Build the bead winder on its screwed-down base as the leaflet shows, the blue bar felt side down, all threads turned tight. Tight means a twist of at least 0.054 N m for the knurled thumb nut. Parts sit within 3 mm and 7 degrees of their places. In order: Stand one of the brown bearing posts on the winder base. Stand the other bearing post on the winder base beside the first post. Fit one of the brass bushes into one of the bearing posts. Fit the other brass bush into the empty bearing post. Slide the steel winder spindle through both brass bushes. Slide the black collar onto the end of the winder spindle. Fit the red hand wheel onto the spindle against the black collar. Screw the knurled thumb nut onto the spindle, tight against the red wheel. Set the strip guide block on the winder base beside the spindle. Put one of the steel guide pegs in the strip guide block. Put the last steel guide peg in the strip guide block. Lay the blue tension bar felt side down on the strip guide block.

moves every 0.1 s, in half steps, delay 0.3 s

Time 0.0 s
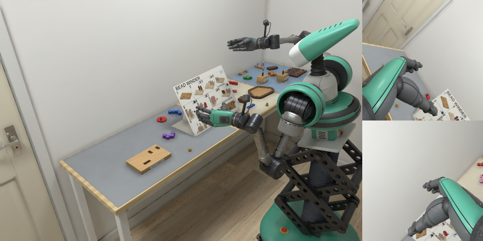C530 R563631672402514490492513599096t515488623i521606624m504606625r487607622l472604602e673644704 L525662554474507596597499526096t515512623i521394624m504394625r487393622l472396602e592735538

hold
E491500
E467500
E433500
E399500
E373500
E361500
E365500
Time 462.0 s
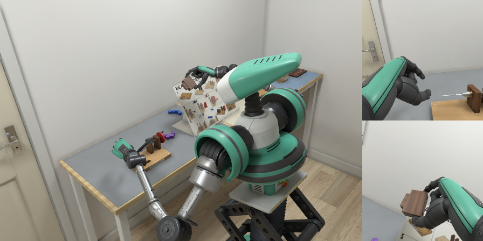C530 R508667641428569505443436551039t515511625i515585625m506545563r490543556l478542551e632688613 L426709556495564576574554459016t515475624i515431626m506457574r490460566l479461559e481717437

R524486531485510506500
R512492517493506503500
hold
hold
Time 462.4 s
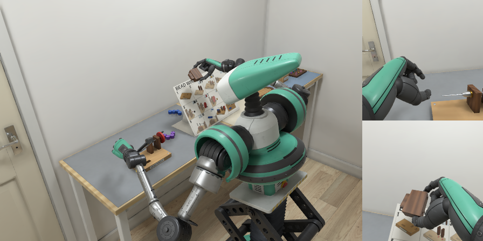C530 R517662653422563502455443569039t515511625i515585625m506545563r490543556l478542551e638684611 L426708556495564576574554459016t515475624i515431626m506457574r490460566l479461559e481717437

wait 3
R501500497
hold
hold
R500498500
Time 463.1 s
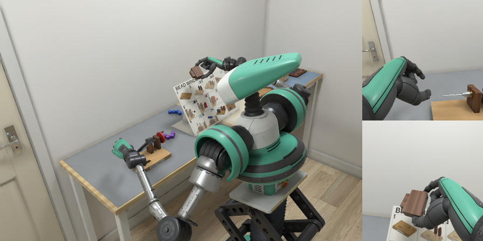C530 R518661655421562502458445572039t515511625i515585625m506545563r490543556l478542551e639684611 L426708556495564576574554459016t515475624i515431626m506457574r490460566l479461559e481717437

hold
R498500496
R485510480509494496500
R471522463518488492500
R458530449526484489500
R452534440527484488500
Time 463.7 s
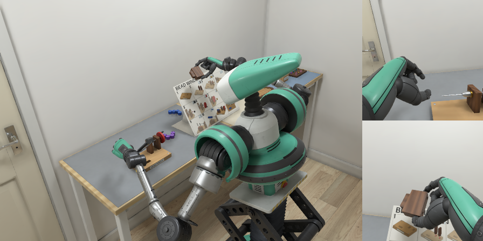C530 R518661654421562502458445572039t515511625i515585625m506545563r490543556l478542551e639683611 L426709556495564576574554459016t515475624i515431626m506457574r490460566l479461559e481717437

R449536437529482487500
R450536435531482486500
R450536437531482486500
R450536435531482486500
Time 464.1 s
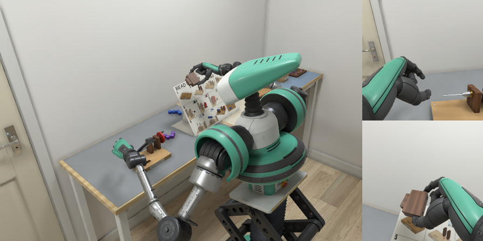C530 R511667645426567504447438558039t515511625i515585625m506545563r490543556l478542551e634687612 L426709556495564576574554459016t515475624i515431626m506457574r490460566l479461559e481717437

R449538437529482485500
R449536437529480487500
R450536437529480487500
R450536435531482486500
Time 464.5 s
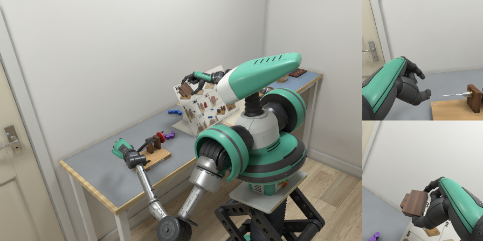C530 R500675632432573511434434536039t515511625i515585625m506545563r490543556l478542551e626693614 L426708556495564576574554459016t515475624i515431626m506457574r490460566l479461559e481717437

R450536435531482486500
R450538437531482486500
R450538437529482485500
R450538437529482485500
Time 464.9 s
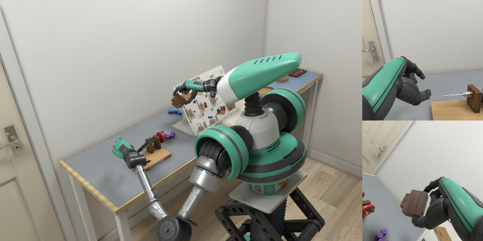C530 R490683619438577518424436512039t515511625i515585625m506545563r490543556l478542551e615697616 L426708556495564576574554459016t515475624i515431626m506457574r490460566l479461559e481717437

R450538435529482487500
R450538435529482487500
R450538435529482487500
R450538435531482486500
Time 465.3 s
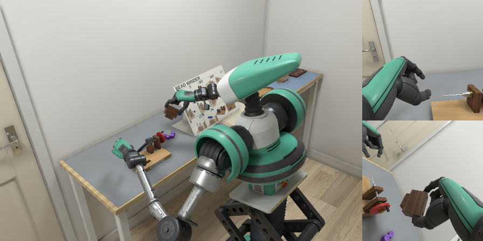C530 R479692606444578527418445488039t515511625i515585625m506545563r490543556l478542551e603699616 L426708556495564576574554459016t515475624i515431626m506457574r490460566l479461559e481717437

R450538435531480486500e432490490
R450538437529480487500
R450538437529482487500
R451540434529482485500
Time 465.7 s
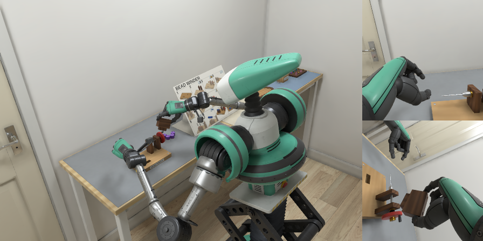C530 R469700594447577537416458466039t515511625i515585625m506545563r490543556l478542551e589700614 L426709556495564576574554459016t515475624i515431626m506457574r490460566l479461559e481717437

R451538434529482485500
R451538434529482487500
R452540436529482487500
R455540441527482488500
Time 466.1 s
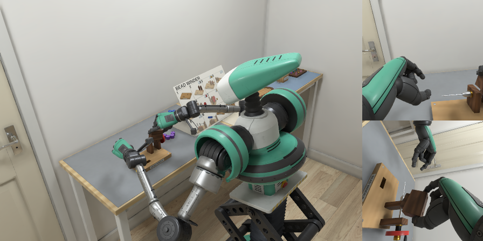C530 R458708581450573546418476448039t515511625i515585625m506545563r490543556l478542551e574698611 L426709556495564576574554459016t515475624i515431626m506457574r490460566l479461559e481717437

R469542459518486492500
R484540479509494496500
R497528493
hold
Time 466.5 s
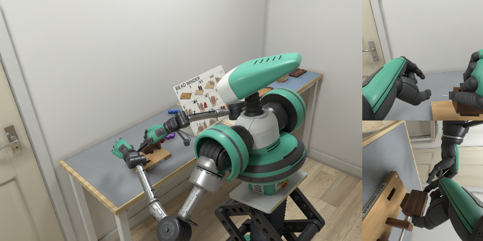C530 R448716568450568554424497435039t515511625i515585625m506545563r490543556l478542551e560695603 L426709556495564576574554459016t515475624i515431626m506457574r490460566l479461559e481717437

R503500501500498500500
hold
R500498500500500500500
R500500500
